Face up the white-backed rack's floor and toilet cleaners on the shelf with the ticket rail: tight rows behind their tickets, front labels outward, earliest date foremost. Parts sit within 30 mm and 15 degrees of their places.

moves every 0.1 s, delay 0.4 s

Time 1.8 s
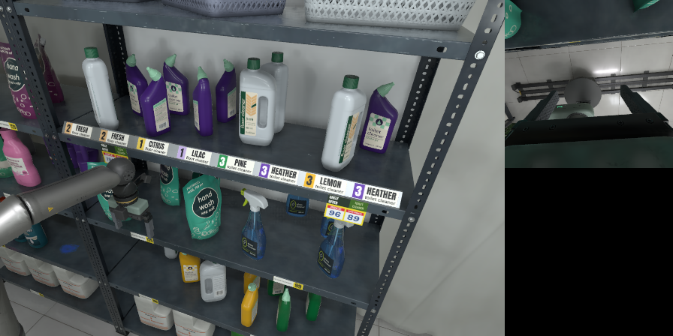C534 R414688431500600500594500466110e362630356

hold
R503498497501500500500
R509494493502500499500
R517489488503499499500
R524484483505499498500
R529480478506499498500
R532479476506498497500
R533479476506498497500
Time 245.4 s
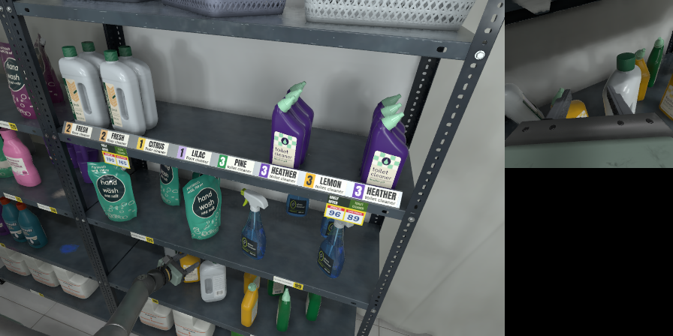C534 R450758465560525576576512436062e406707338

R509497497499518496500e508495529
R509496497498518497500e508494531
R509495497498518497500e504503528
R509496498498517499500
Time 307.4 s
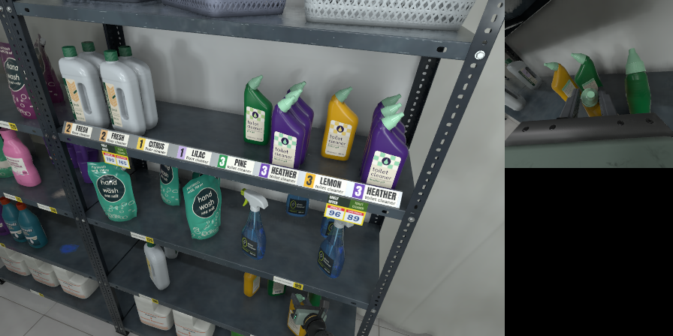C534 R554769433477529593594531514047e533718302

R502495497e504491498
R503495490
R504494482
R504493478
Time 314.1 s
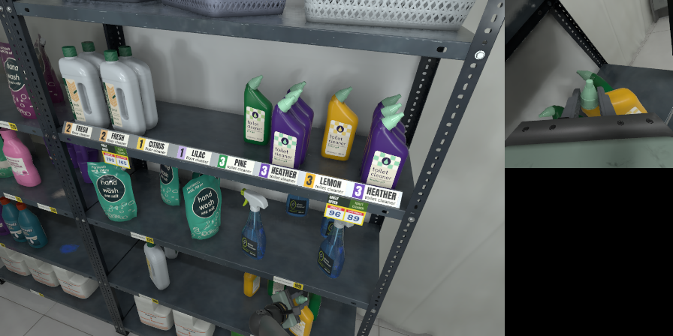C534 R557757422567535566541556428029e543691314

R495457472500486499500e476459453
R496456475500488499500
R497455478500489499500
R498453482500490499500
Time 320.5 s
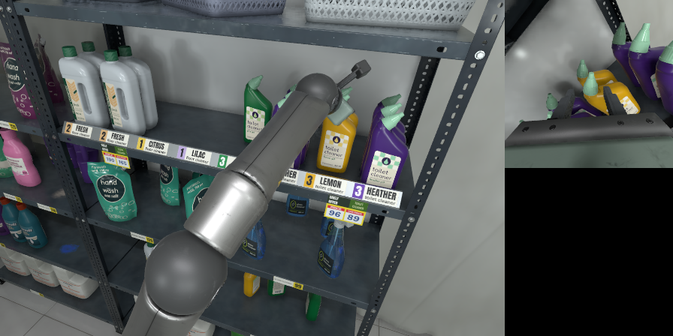C534 R556574431541535584564554446051e485586313

R495544471498492493500
R496544472498493493500
R496542474498494494500
R496540478499495495500
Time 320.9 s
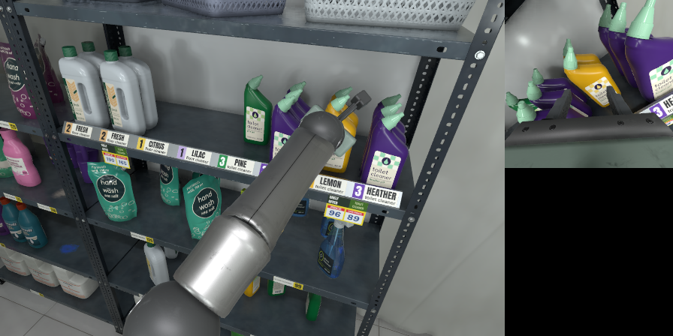C534 R553588417535535587574547451062e484589296

R497539482499495495500
R498540484499495495500
R499544486499495495500
R500548487499496494500
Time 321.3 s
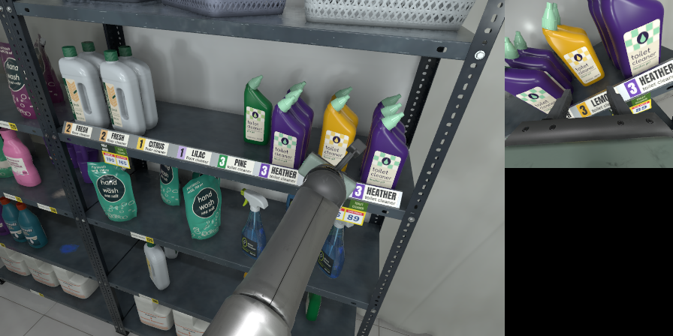C534 R552607405529534589583538459062e489598277

R500551490500496493500
R501552492500496494500
R502553495500497494500
R502552497500498493500
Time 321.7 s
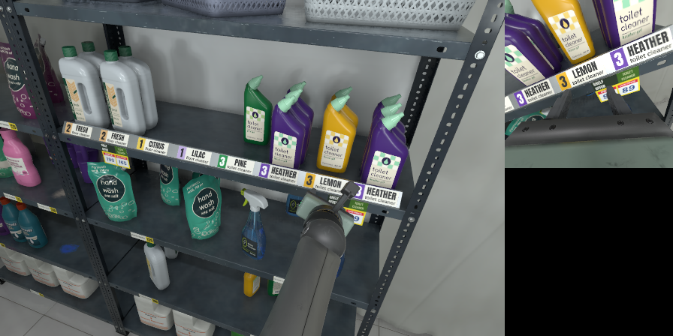C534 R551626398525532591589530465062e494609265

R501552497500498493500
R502552497500499493500
R502553499500500494500
R502553499500500494500
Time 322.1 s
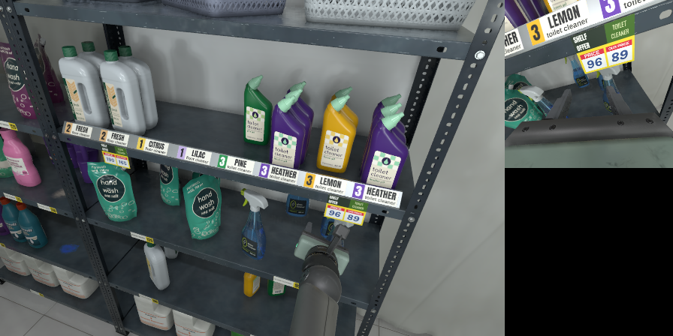C534 R552650395524528593593521470062e502621258

R502552499500500493500
R501552499500501493500e518516508
R502553500499502494500e519513513
R502553500499503494500e521516514
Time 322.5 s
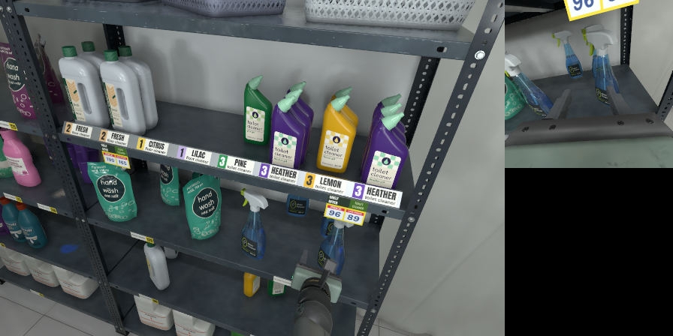C534 R553674394525525594595511471062e510632257

R503552502499504494500e524521518
R503552505498504494500e525523521
R505551510497505494500e527525527
R507548516497506495500
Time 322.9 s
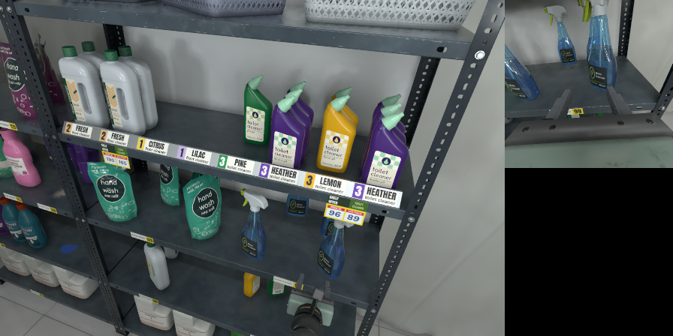C534 R554697394529522593595501470062e518642260

R508545522497506495500
R510543526497506495500
R512541529496507496500e522532545
R512540531495508496500e519530547
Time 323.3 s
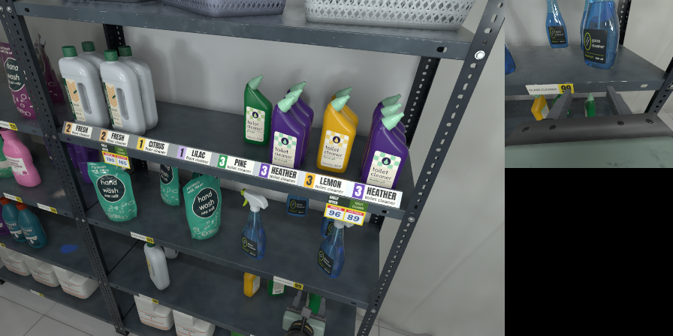C534 R555720398538520590593491463062e529653270

R512539533495508496500e516528552
R513539534494508497500
R512538534494509498500e507528550
R512536533494509499500e503528547
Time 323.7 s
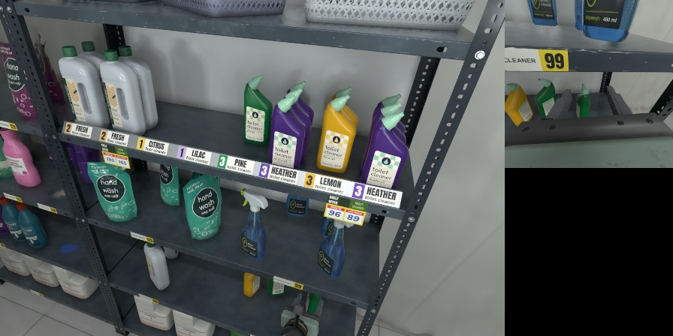C534 R560740410548521585588482455062e540667289

R511530528495507499500e500521540
R508521521496505499500e498515531
R504513512497504500500e498509519
hold
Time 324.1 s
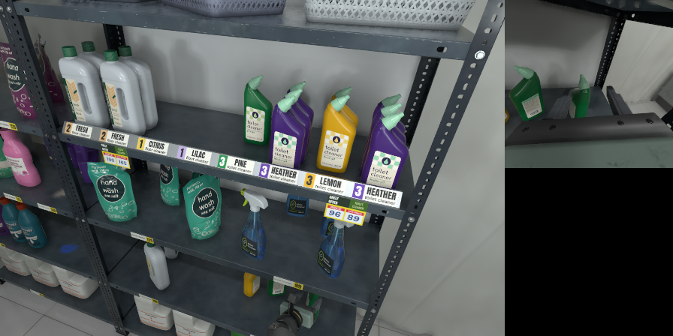C534 R564757425559525576580474446062e544680312

hold
hold
R500500500
R504501504
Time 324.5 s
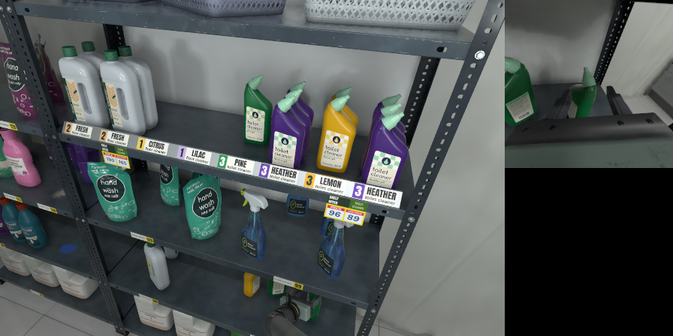C534 R567765433565529571576470442062e543688326

R510502511
R515503517
R519505521
R519507520e497509516
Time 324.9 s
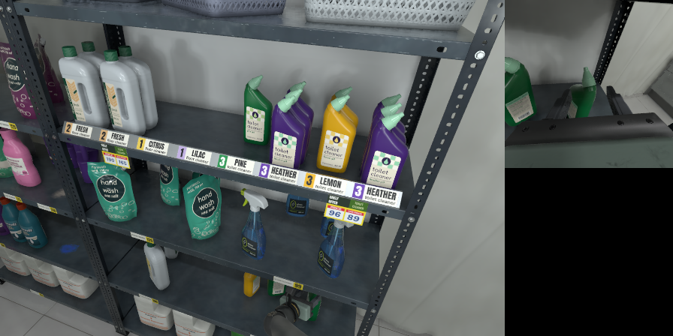C534 R567765433565529571576470442062e543688326

R516508516e496512512
R511507510
R506505504
R502504501
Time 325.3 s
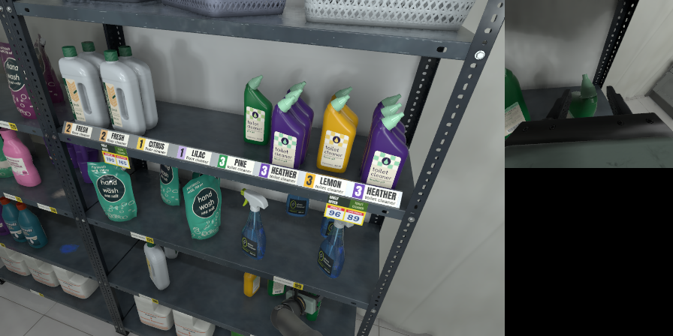C534 R574767442565529571576470442062e542689332

hold
hold
R500500500500500500460
R500500500500500500460
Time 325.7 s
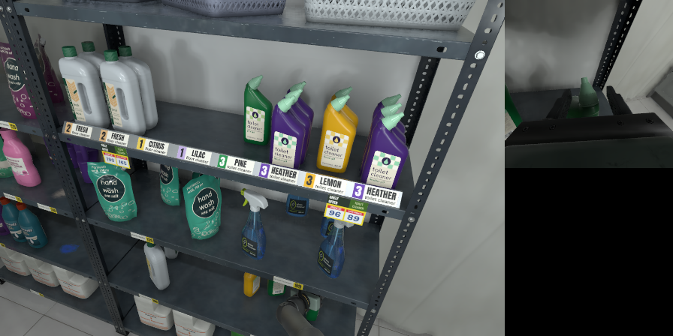C534 R578770445565529571576470442062e541693336

R500500500500500500460
R500500500500500500471
R500499500
R500494500
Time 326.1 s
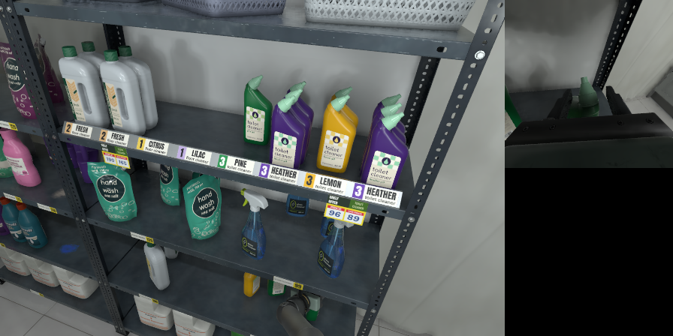C534 R579770445565529571576470442044e541693336

R500489500
R500489500
R500495500
R500498500
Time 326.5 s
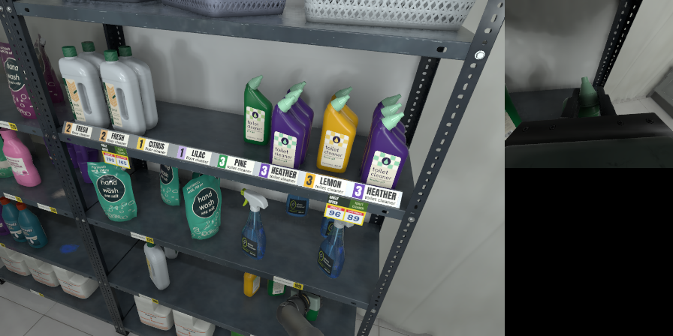C534 R578770445565529571576470443029e541693337

hold
hold
hold
R494499494501502500500
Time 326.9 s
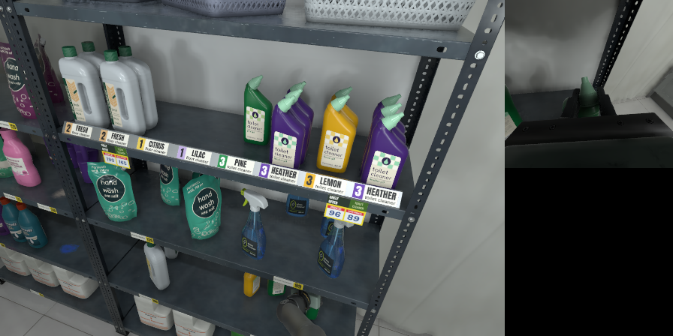C534 R578767445565529570576470443029e541690336

R487499487501504500500
R479499480500507500500e502501490
R474498474500510499500e501505490
R470499471501511500500e500507490
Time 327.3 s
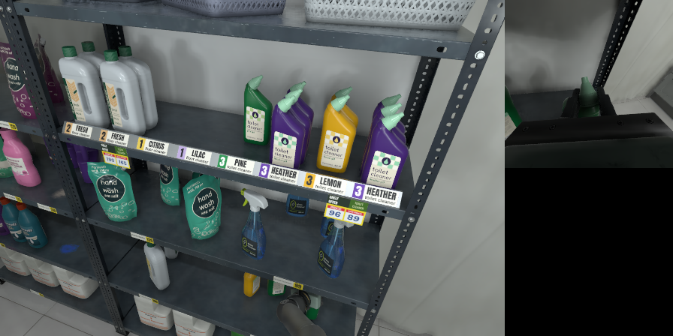C534 R578767445565529570576470442029e541690336

R471500472501510500500e499509492
R477502478500508500500e499509494
R484504485500506500500
R492505493
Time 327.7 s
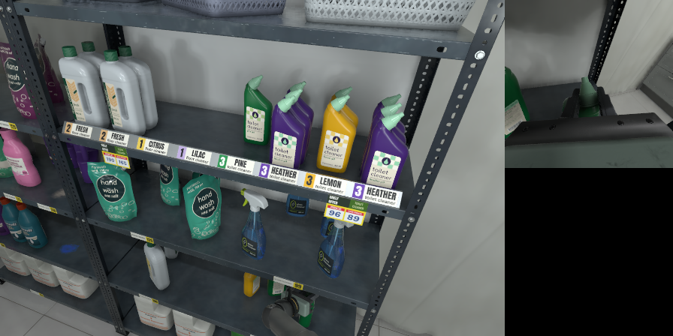C534 R568767435573529562568470433029e542691333

R497505498
R500503500
R500502500
hold
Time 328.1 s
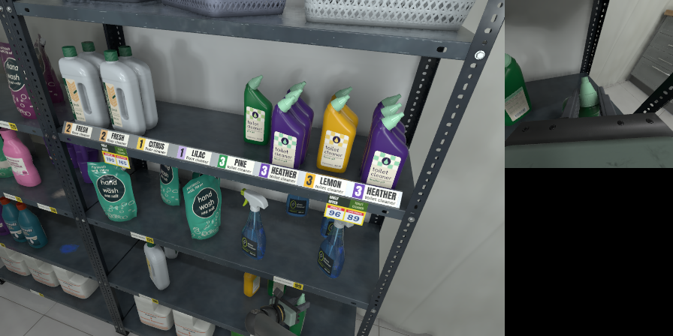C534 R560769426579529553561470426029e542694330

hold
R500500500500501500522
hold
hold
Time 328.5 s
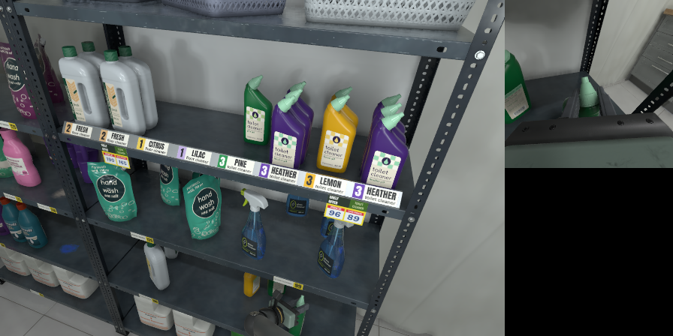C534 R560770426579529553561470426029e541696330

hold
R500500500
R500498501
R499495502
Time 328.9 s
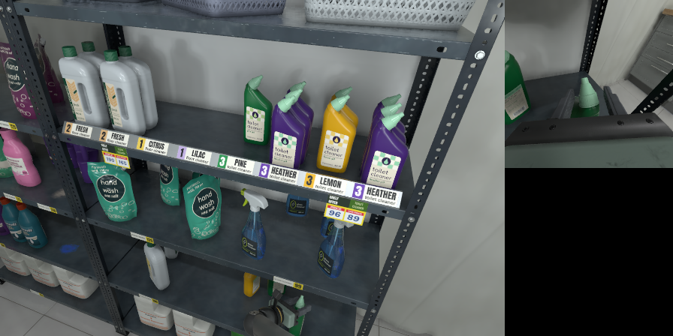C534 R560770426580529553560470426051e541696331

R493494498
R487494492
R483494488e501500491
R481493488
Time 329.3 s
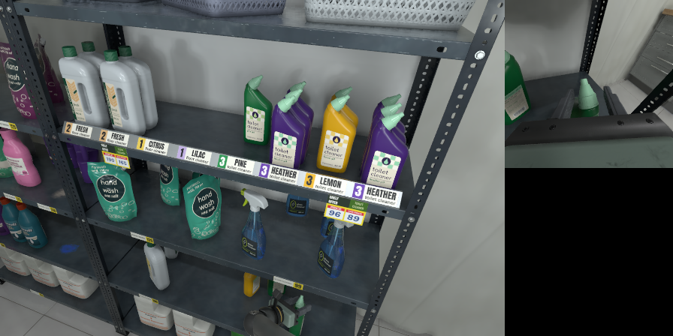C534 R560770426580529553560470426051e541696331

R483492490500500505500
R488491494499500511500
R494491496498500515500
R498492498498499517500e504478481
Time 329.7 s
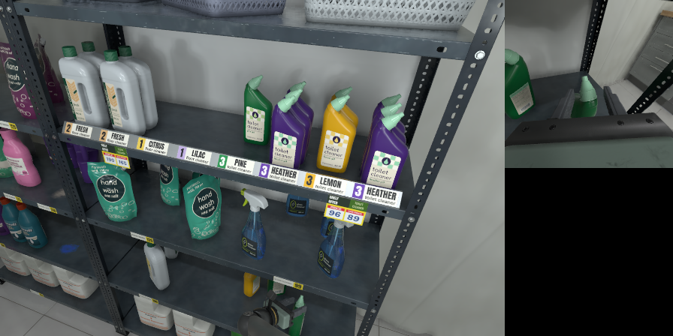C534 R554767422580529553560470426051e542695329

R501493500497497518500e503476480
R503494501497495518500e502474480
R505495500497493517500
R507497499497490516500
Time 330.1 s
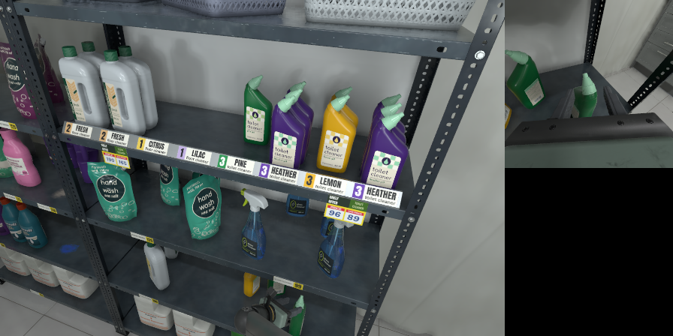C534 R549763419573544552565479427051e543689324

R508498499498488514500
R508498498499486512500
R509499498501484509500
R509500497502483508500
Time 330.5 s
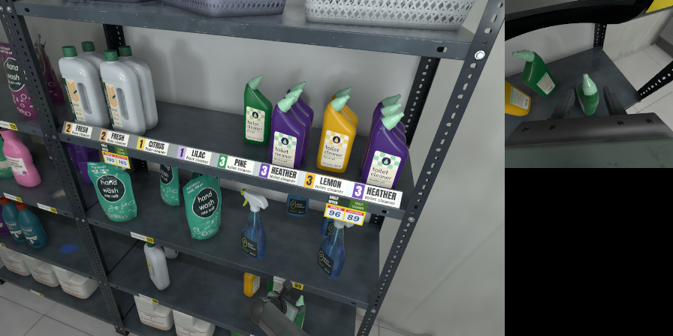C534 R551760420554564555575494434051e545677315

R508501497504483507500
R508501497506483505500
R507503497507483505500
R505503497509484505500
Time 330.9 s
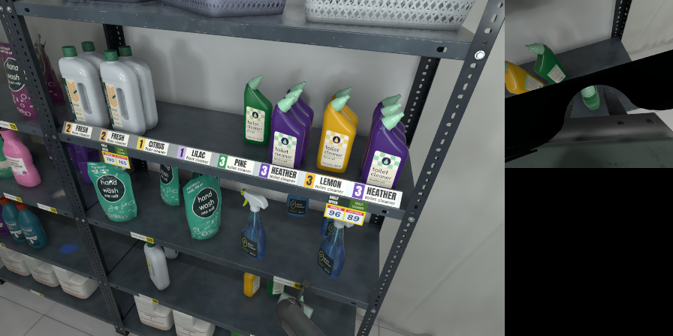C534 R555760419529572563587506452051e544664310

R504504497510485505500
R505505496511486505500
R504505497512487506500e501528495
R503505497513488507500
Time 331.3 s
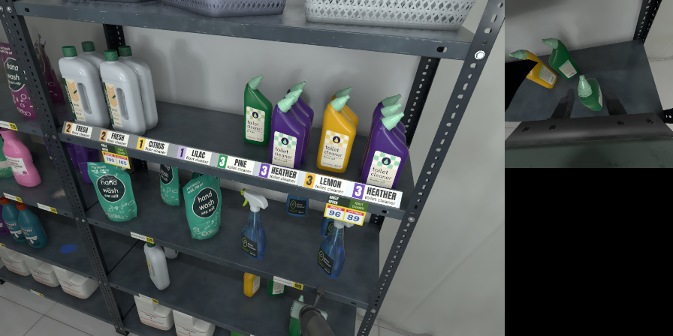C534 R558760418505567574596518477051e543661307

R502505497513489507500
R502505496513489507500
R501506497513490508500
R501506497513490509500
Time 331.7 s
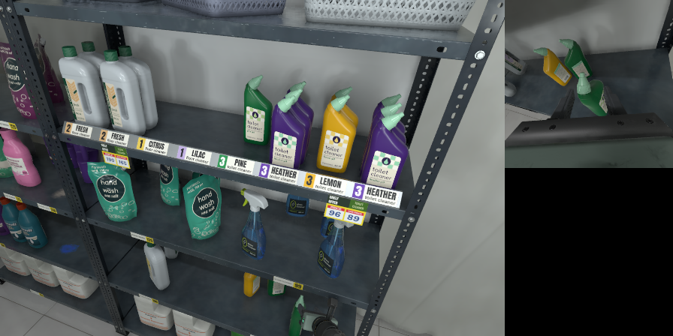C534 R560763416483553583596528501051e544672303

R501505496513491509500
R501505496512492508511
R500504497509493507500
R500503498506495505500
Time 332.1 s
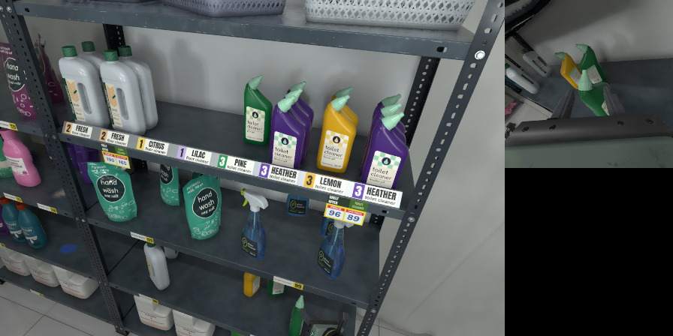C534 R561765414464532587590538523051e543687304

hold
hold
hold
hold
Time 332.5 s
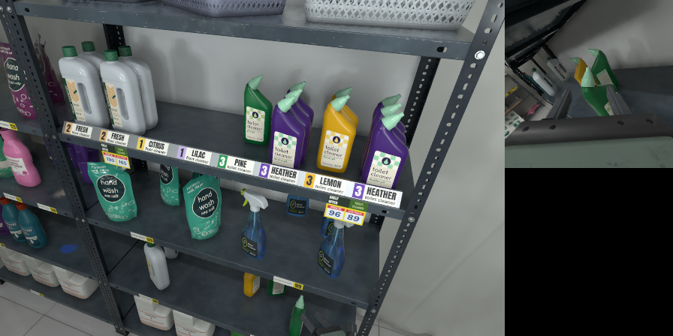C534 R562767413450514586581543540062e541702312

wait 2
R496499508
R491499517
R488500524
R486502526
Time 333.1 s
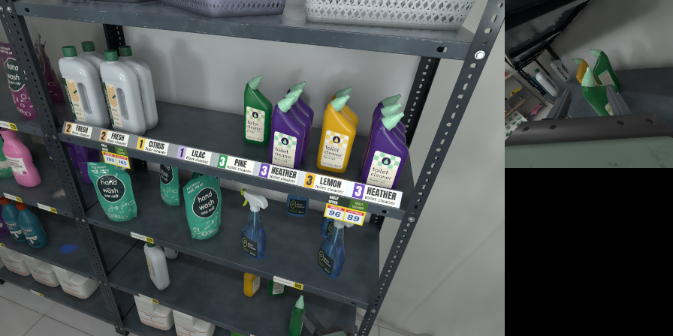C534 R562767413450512586580543541062e540704313

R487503523
R490504518
R493504510
R496504504
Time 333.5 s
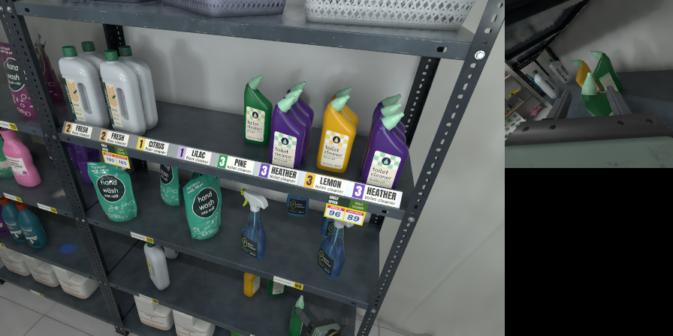C534 R557767421450512585580543541062e540704316

hold
hold
R500500500500500500460
R500500500500500500460
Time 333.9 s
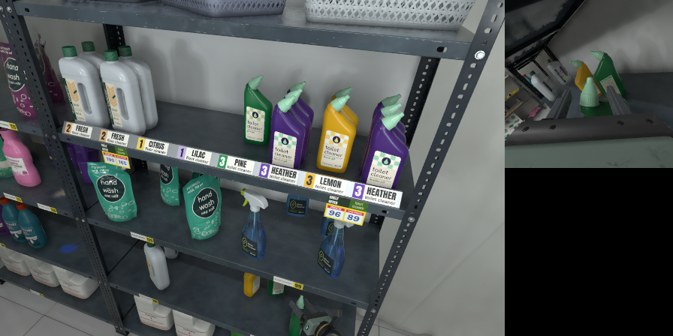C534 R553769427450512586580543541062e540706320

R500500500500500500460
R500500500500500500490
R500499500500500500490
R500494500500500500490
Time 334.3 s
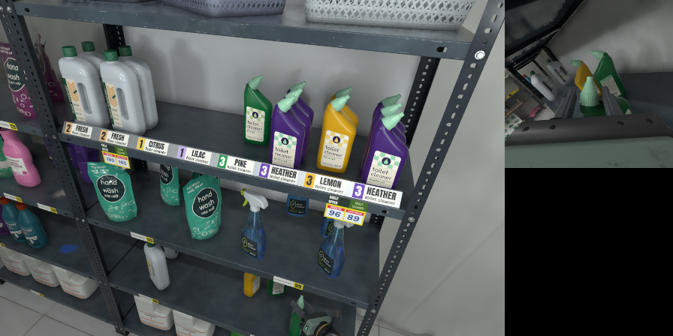C534 R553769427450512586580543541031e539706321

R499489500
R500490500
R501495500
R500498500
hold
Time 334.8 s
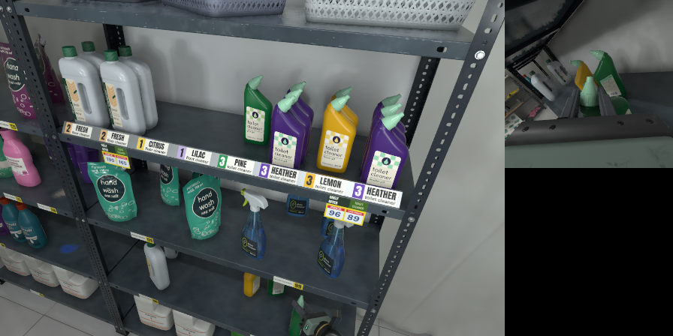C534 R553769427450513585580544541030e540705320

hold
R500492495501502500500
R499484490501504500500
R499475483501507500500
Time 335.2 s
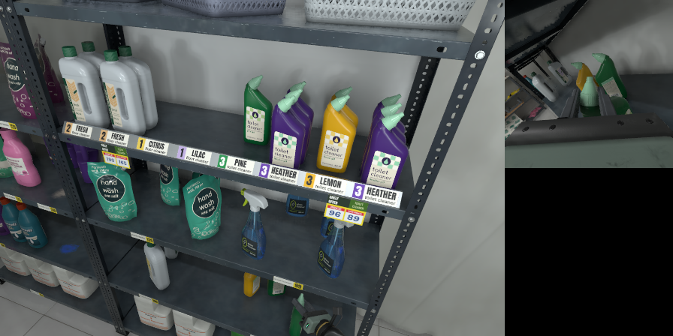C534 R553766427450513585580544541030e540703319

R498468478501510501500
R498461473500513500500
R497457472500514500500
R496456471501514500500
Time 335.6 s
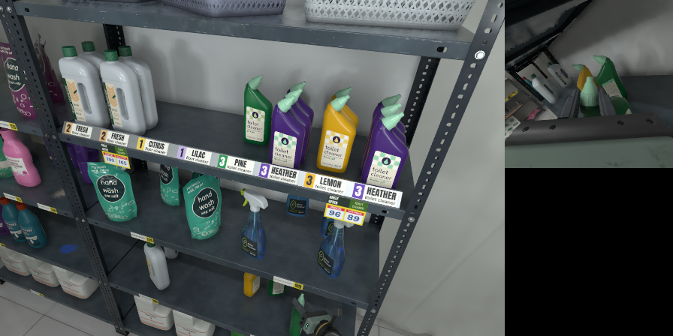C534 R553763425452512587582543538030e541701314

R496457471501514500500
R496456471501514500500
R497455472501514500500
R497454474501513500500
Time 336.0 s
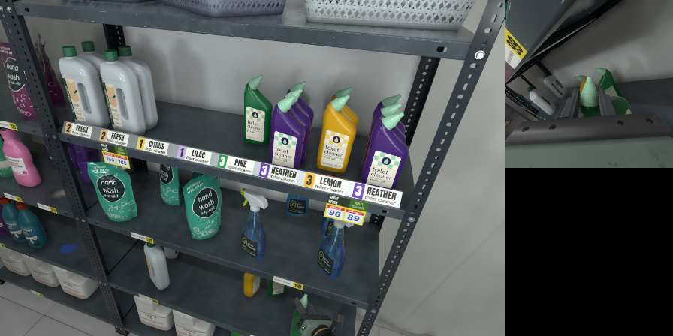C534 R552747414470513595587544522030e539689289

R498453476501513500500
R499452479501514500500
R501450482501514500500
R502450486501514500500
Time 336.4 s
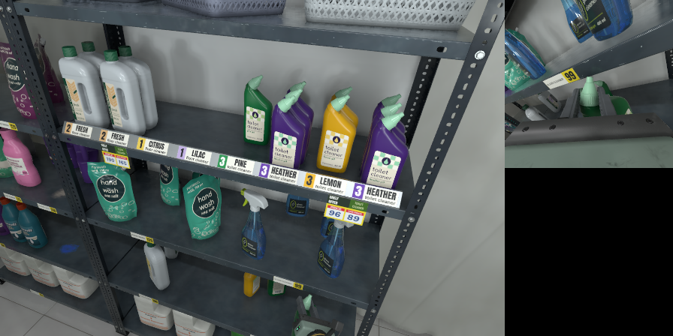C534 R552728401493513599590544501030e529683265

R503451490501513500500
R504450493501513500500e490512493
R505450496501514499500e498515501
R506449498501516499500e507514507
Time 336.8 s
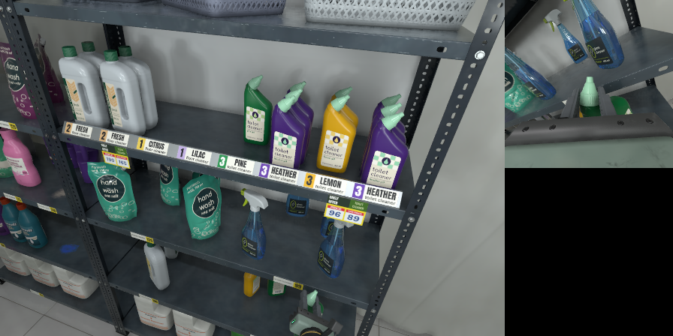C534 R552707391514513598588544482030e516680249

R506447499501517499500e515508513
R506447501501518499500e523495519
R505447503501518500500e528478525
R501448506501518500500
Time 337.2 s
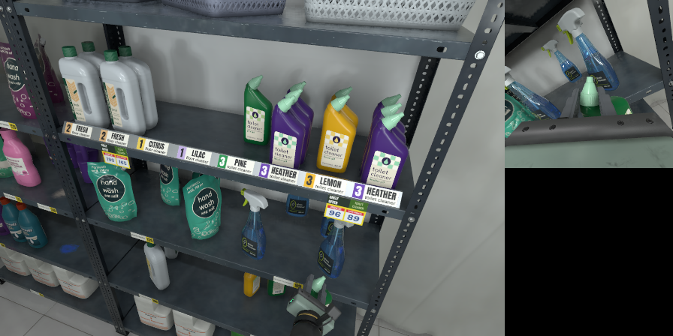C534 R553685388534513593582544463030e512683245

R497449507501518499500e528454535
R493450508501518499500e524447539
R490450508501518499500e517438542
R487449509501517499500e510436543
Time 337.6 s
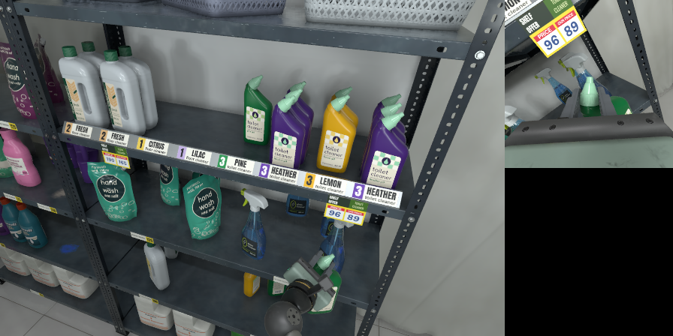C534 R556662388558513580569544443030e521679254

R485450509500515499500e502439542
R483451509500513499500e495443539
R481451508500512499500e490448535
R480451507500510499500e484452530
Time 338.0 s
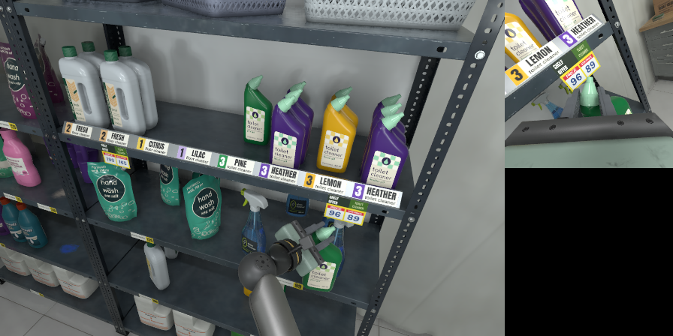C534 R553640391578513562551545426030e530655270

R480451507500508499500e472447521
R479452507500507499500e469451518
R478453508500506499500e467457516
R480455510500504499500e465462515
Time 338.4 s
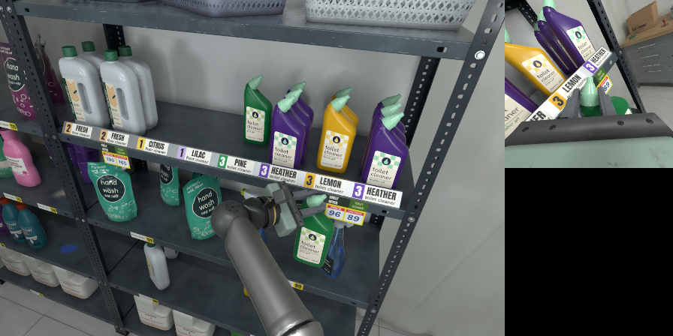C534 R545618394589513544534545417030e528630287

R479455511500502499500e471470516
R480458511499501499500
R480461511
R478463511499499499500
